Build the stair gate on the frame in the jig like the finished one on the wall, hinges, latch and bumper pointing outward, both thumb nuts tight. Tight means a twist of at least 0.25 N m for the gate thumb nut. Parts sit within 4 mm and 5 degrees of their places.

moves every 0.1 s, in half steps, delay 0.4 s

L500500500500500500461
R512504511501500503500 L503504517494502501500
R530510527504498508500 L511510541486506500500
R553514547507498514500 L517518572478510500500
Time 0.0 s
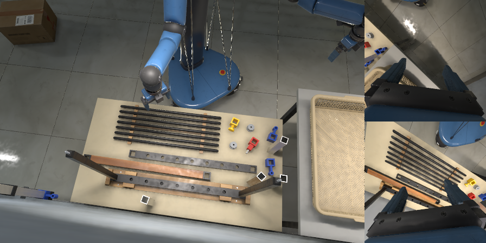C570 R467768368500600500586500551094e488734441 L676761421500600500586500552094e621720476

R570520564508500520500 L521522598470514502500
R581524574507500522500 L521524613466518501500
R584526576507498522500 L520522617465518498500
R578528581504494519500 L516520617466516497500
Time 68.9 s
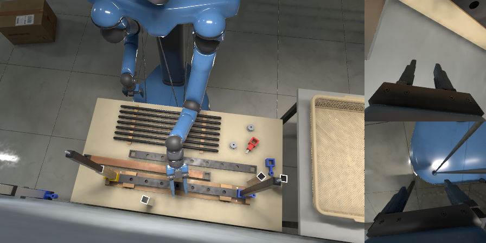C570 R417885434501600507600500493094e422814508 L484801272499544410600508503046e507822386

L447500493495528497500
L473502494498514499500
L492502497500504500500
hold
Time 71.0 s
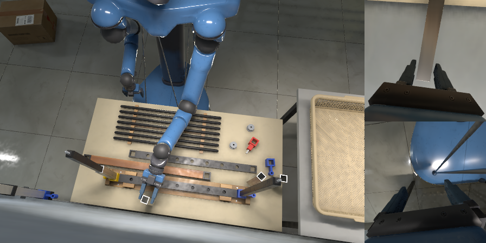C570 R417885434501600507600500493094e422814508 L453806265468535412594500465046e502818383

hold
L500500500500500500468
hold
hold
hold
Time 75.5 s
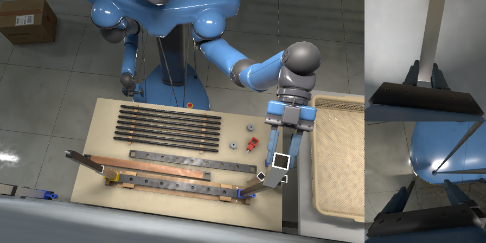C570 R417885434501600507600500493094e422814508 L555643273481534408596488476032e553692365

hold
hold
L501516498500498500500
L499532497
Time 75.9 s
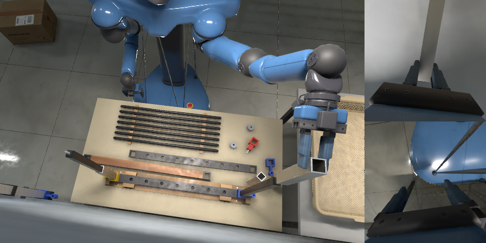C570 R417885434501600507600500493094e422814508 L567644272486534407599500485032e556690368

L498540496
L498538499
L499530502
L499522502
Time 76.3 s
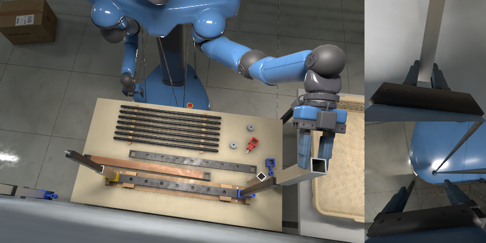C570 R417885434501600507600500493094e422814508 L567647272487534407599500487032e557697363

L499520502
L500520500
L500524500
L500530500
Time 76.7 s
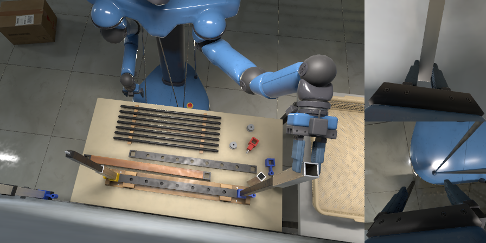C570 R417885434501600507600500493094e422814508 L567655272487534407599500487032e560707358

L500552500
L500574500
L501594498
L501604498
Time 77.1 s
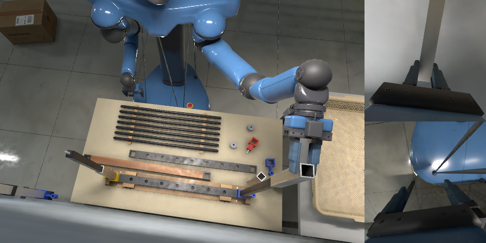C570 R417885434501600507600500493094e422814508 L567660272487534407599500486032e561714355

L500608500
L500608500
L498608499
L498608499
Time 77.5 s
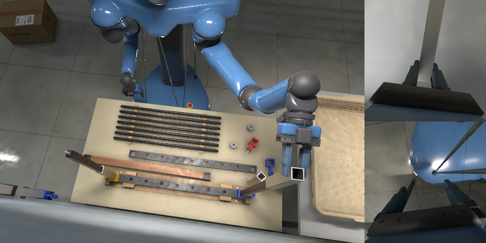C570 R417885434501600507600500493094e422814508 L567678272487534407599500487032e563736351

L500608500
L500606500
L500606500
L500606500
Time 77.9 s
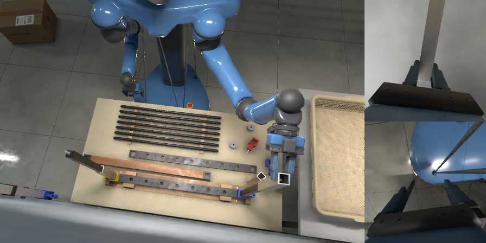C570 R417885434501600507600500493094e422814508 L567702272487534407599500487032e563760351

L500606500
L500608500
L500606500
L500606500
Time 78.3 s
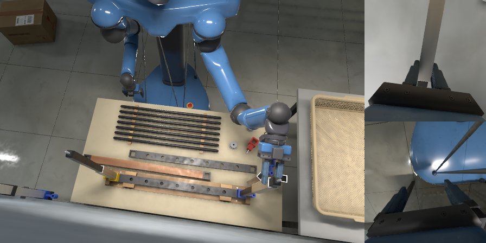C570 R417885434501600507600500493094e422814508 L567727272487534407599500486032e560782357

L500606500
L500606500
L500602500
L500592500
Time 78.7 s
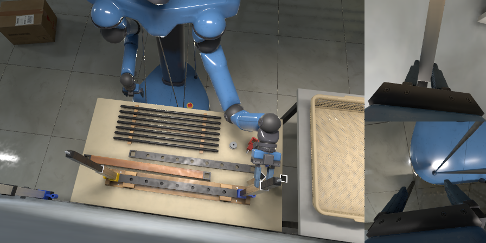C570 R417885434501600507600500493094e422814508 L567751272487534407599500486032e556800367

L500570500503500499500
L500546500
L500532500
L500524500
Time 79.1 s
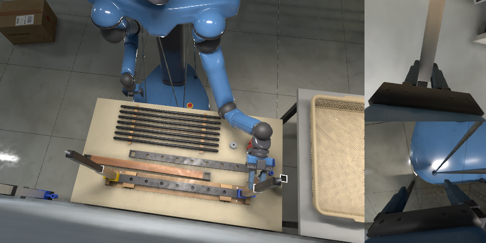C570 R417885434501600507600500493094e422814508 L567774272487534407599500486032e551813377

L500512500
hold
L500500500
hold
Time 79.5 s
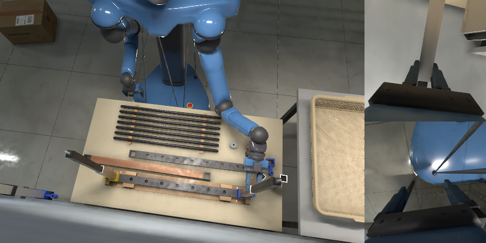C570 R417885434501600507600500493094e422814508 L567785272487535407599500486032e549817381

L500500500500500500514
hold
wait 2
L501498503
L503484521
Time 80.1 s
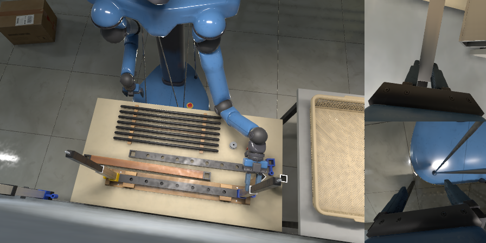C570 R417885434501600507600500493094e422814508 L567785272487535407599500486035e549817381

L506468545
L509462559
L508466563501498496500
L506494559504490486500
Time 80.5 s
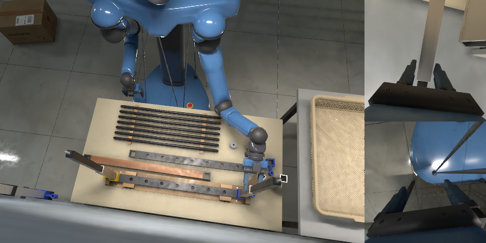C570 R417885434501600507600500493094e422814508 L567784274487535407599500486046e549817382

L502528554512482479500
L501564559519474472500
L504586570525468466500
L506594581531468465500
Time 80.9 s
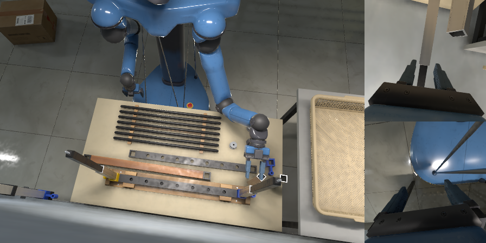C570 R417885434501600507600500493094e422814508 L569779287492537407599495490046e550819386

L506596591532468466500
L505592600533468472500
L505584607534470475500
L505576612534472475500
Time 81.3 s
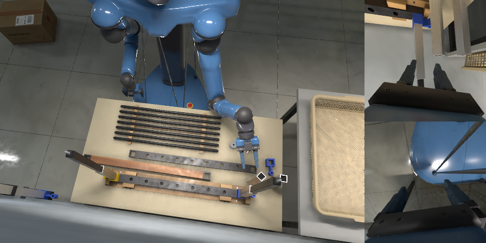C570 R417885434501600507600500493094e422814508 L570796303522551417596472508046e539828397

L504570616536474476500
L503562620534476477500
L501554624534476477500
L500548625534476477500
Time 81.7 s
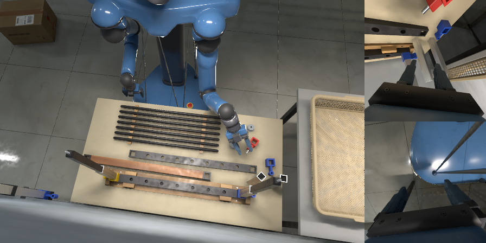C570 R417885434501600507600500493094e422814508 L571814326551561439584449519046e529835416

L501542628533478479500
L500538630532482481500
L498538629532484481500
L495540626530488484500
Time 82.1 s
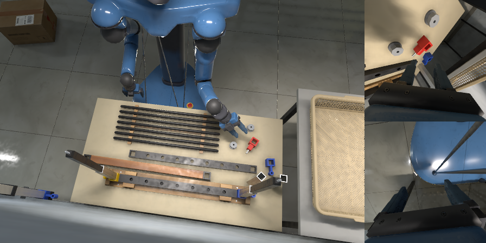C570 R417885434501600507600500493094e422814508 L571826353570563467570431518046e524837437

L491548621531494490500
L484564610531502501500
L472582595527508513500
L459596576523510527500
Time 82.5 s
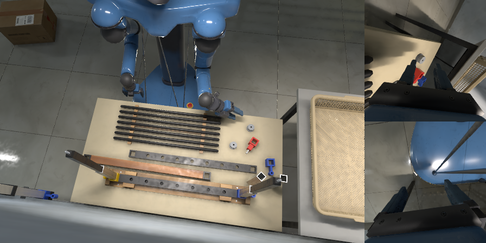C570 R417885434501600507600500493094e422814508 L570835382581557490558419508046e526832461

L444604561519512539500
L429604549515512549500
L414600541514508555500
L402588535511506558500
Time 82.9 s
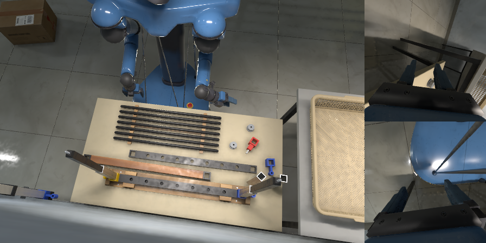C570 R417885434501600507600500493094e422814508 L564852403576566498565425488046e533822483

L395576528509504559500
L394562525505500557500
L399544521505496554500
L418528515504496544500
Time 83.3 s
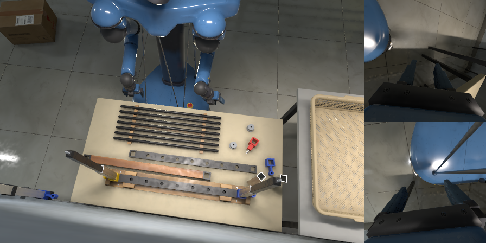C570 R417885434501600507600500493094e422814508 L546874413545589502587457476046e537816490

L441516506502498530500
L467506502502498516500
hold
L498500496499500502500
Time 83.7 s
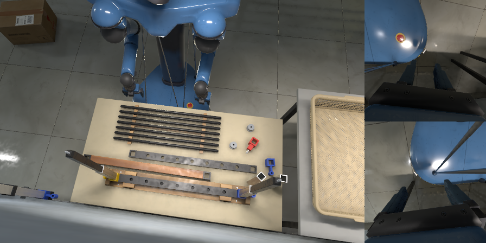C570 R417885434501600507600500493094e422814508 L526885418509599506597493477046e538814491

hold
hold
R500498500 L500498500
R500490500e500488500 L500488500e499488502
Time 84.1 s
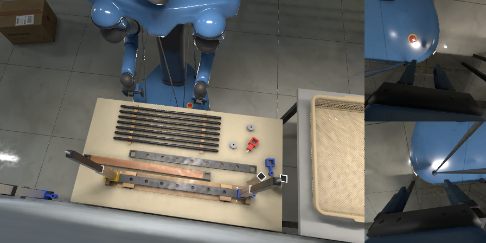C570 R417885434501600507600500493094e422814508 L522886418502600507597500478046e538814491

R500474500e500472500 L500472500e500472500
R500460500e500460500 L500460500e500460500
R500452500e500456500 L500454500e500458500
R500454500e500458500 L500454500e500458500
R500462500e500460500 L500462500e500460500
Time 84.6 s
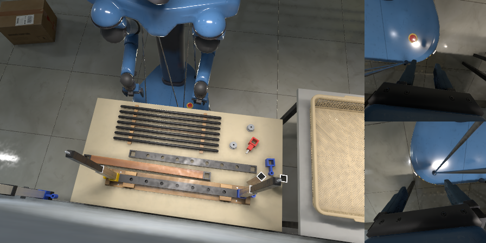C570 R417882434501600507600500493094e422811508 L521882418502600507597500477046e538811491

R500478500e500472500 L500478500e500472500
hold
hold
hold
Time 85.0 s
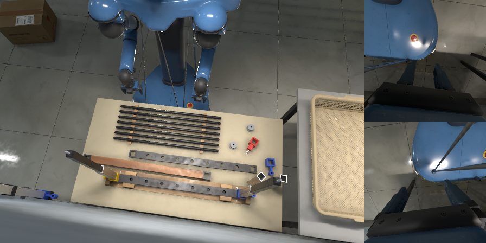C570 R417873434501600507600500493094e422802509 L521873418502600507597500477046e538802491

hold
hold
R515486478497504491460
R532472452493508478460
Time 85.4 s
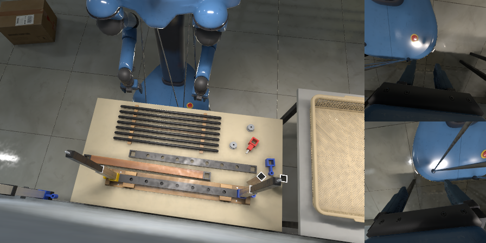C570 R417872434501600507600500493094e422801508 L521872418502600506597500477046e538801491

R552452436489504466460
R569436433487496455500
R578428449485484451463
R577428468484474453500
R573432481483464457500
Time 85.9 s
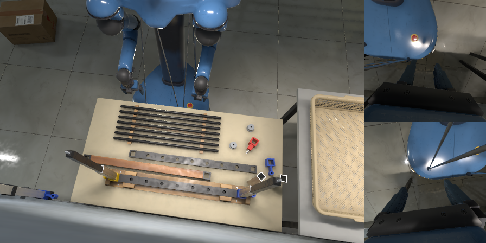C570 R422867427512599503599488490092e425805503 L521872418502600506597500477046e538801491

R565438486480460462500
R555444479475458469500
R544448467472456474500
R533456447466458479500
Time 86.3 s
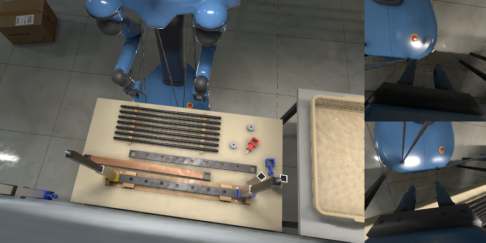C570 R439852417546589497589455507047e427809496 L522872418502600506597500477046e538801491

R521462425461460486500
R514464401460466492500
R509464383459472497500
R504464375460478499500
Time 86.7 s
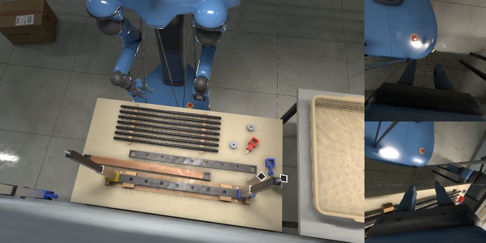C570 R450840411565576499569443544047e424815486 L521872418502600506597500477046e538801491

R503466377464484500500
R505464378467486502500
R508462377470488502500
R513462376474492502500
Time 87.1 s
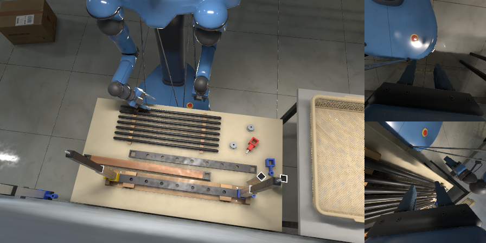C570 R453832387569572493551459576047e419822461 L521872418502600506597500477046e538801491

R518464377476492503500
R529468382477492502500
R539472384480492501500
R556482391484490502500
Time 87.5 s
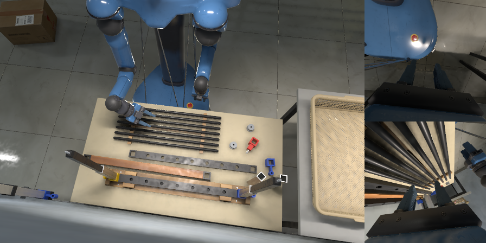C570 R454824360570569483542479588047e417822436 L521872418502600506597500477046e538801491

R571496401489490502500
R586516418492490504500
R598532436497488505500
R604548457498488506500
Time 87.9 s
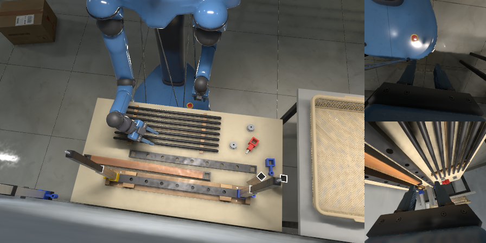C570 R462817333571567478535494594047e420816413 L521872418502600506597500477046e538801491

R605560477500490507500
R600568495502490508500
R589568507501490510500
R567556511502492508500
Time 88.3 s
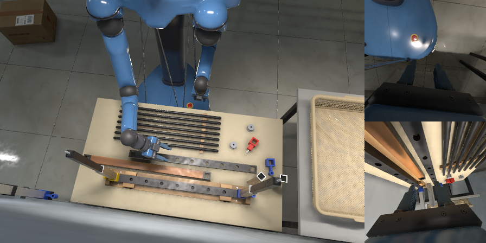C570 R483821316571568482525499597047e428808399 L522872418502600506597500477046e538801491

R544542513500494507500
R520524509
R505508503
hold
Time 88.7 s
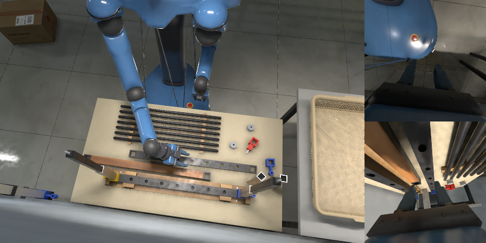C570 R504834315568573489516500599047e438804396 L522872418502600506597500477046e538801491

hold
R502520501502500501500
R502540501
R502540501
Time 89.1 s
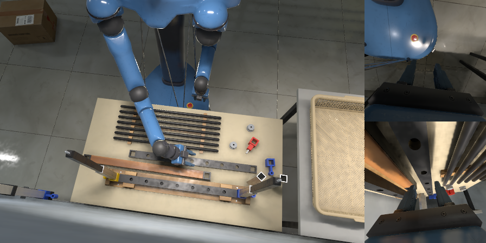C570 R508838316566574490514501599047e439803396 L521872418502600506597500477046e538801491

R499534502
R499530502
R500526500
R500516500
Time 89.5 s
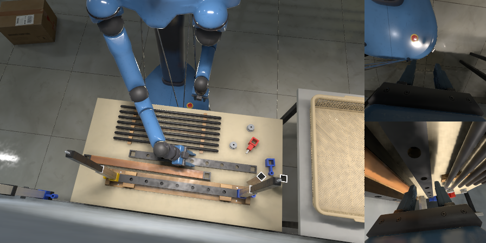C570 R508845316566575491514500599047e439803396 L522872418502600507597500477046e538801491

hold
hold
R500498500500500500460
R500500500500500500460
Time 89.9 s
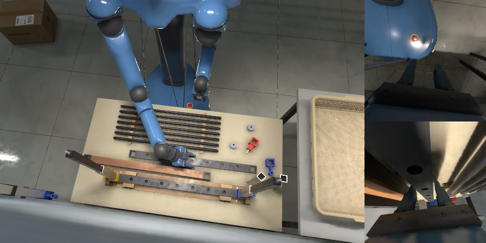C570 R508850317566575491514500599047e439804396 L522872418502600506597500477046e538801491

R500500500500500500460
hold
R500498500500500500460
R499498502500500500490
R500498500500500500490
R500498500500500500490
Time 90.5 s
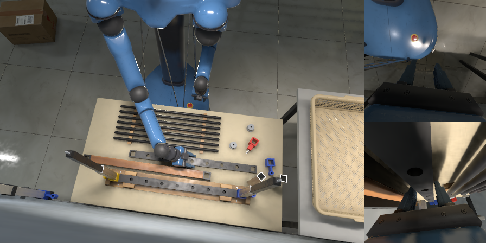C570 R508850316566575491514500599039e439804396 L522872418502600507597500477046e538801491

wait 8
R500472500
R500444500
R496418502500498500500
R488400504498494499500
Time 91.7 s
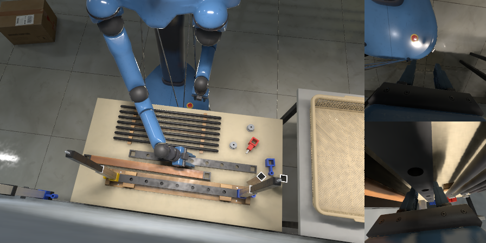C570 R508850317566575491514500599040e439804396 L521872418502600507597500477046e538801491

R468392500492490497500
R453392498489488498500
R449392490488492497500
R450390481484498494500
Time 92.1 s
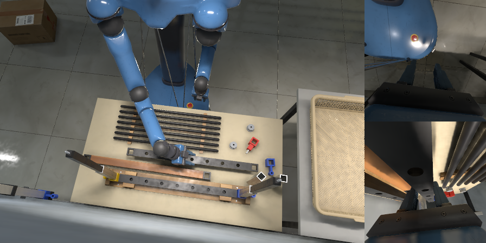C570 R507834317565575492513500599040e439803395 L522872418502600507597500477046e538801491

R451390479484504494500
R453390480486508496500
R453396483489508495500
R455406489490506493500
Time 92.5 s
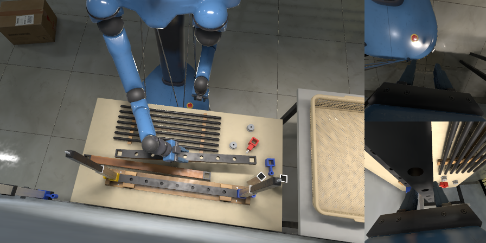C570 R496811315567573488507510599040e435801392 L521872418502600507597500477046e538801491

R463428490492504494500
R478450490492502497500
R490474493
R497490498498502499500
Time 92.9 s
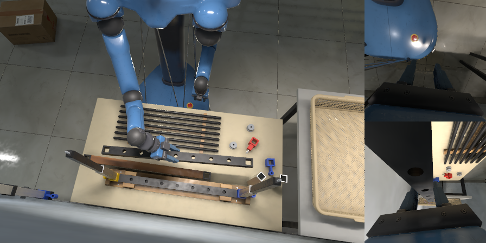C570 R486789311569569478513518598040e432797386 L522872418502600507597500477046e538801491

hold
R499498502
hold
hold
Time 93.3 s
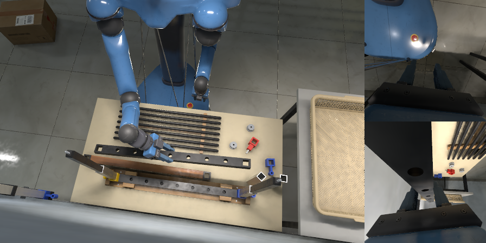C570 R483783310569568475515521597040e431795384 L522872418502600507597500477046e538801491

hold
R501498503
hold
R499496502
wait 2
R499494502 L500498500
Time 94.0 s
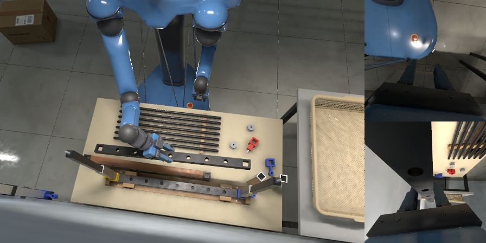C570 R483783310569568475515521597040e431796384 L522872418502600507597500477046e538801491

R499486502e500488500 L500490500e500490500
R500476500e500476500 L500478500e500476500
R500466500e500466500 L499468502e500466500
R501458503e498462499 L499460502e500462500
R501448503e501456496 L500452500e499460502
R499446502e499454494 L500450500e499458502
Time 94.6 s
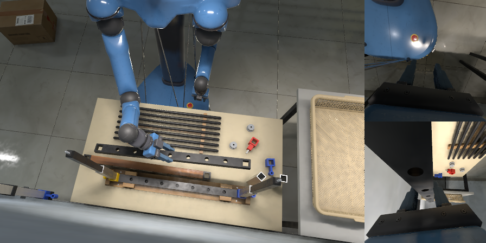C570 R483781310569568475515521597040e431793384 L522870418502600507597500477046e538798491

R499452502e499456497 L500456500e500458500
R499454502e498458499 L499458502e500458500
R499454502e498458499 L500458500e500458500
R500454500e498458499 L500458500e499458502
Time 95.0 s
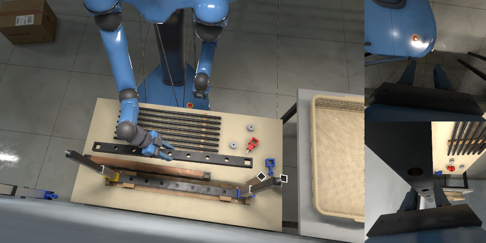C570 R483771310569568475515521597040e431783384 L521860418502600506597500477046e538789492

R500456500e498458499 L500458500e499458502
R499456502e498458499 L501458503e500458500
R499458502e499460502 L501460503e500460500
R499458502e500462500 L500460500e500460500
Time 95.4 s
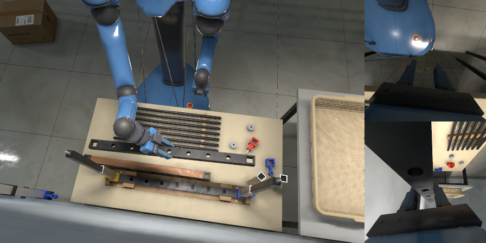C570 R483762310569568475515521597040e431774383 L521851418502600506597500477046e538780491

R499458502e500460500 L500460500e500460500
R499458502e500460500 L500462500e500460500
R499456502e498460499 L499460502e500460500
R500456500e498460499 L500458500e500460500
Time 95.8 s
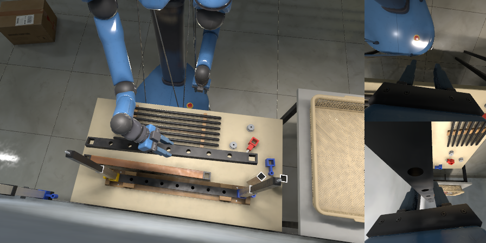C570 R483753310569568475515521597040e431765384 L522842418502600507597500477046e538771492

R500458500e500460500 L500460500e500460500
R501458503e500460500 L500462500e500460500
R501458503e499460502 L499462502e500460500
R499464502e498462503 L499466502e500460500
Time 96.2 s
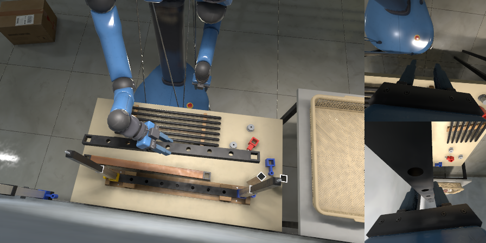C570 R483744310569568475515521597040e431756384 L521832418502600507597500478046e538762492

R499474502e498472503 L500478500e498468499
R499486502e498486503 L500488500e498484499
hold
hold
